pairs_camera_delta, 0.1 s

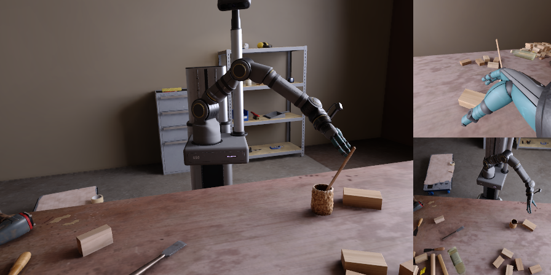R 491 40 1006, 65 75 -12, -44 24 -87, 81, tips 13 -9 104, 18 88 105, 4 88 105. Camera 477, -6 -97 -24

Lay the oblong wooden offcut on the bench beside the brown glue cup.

done
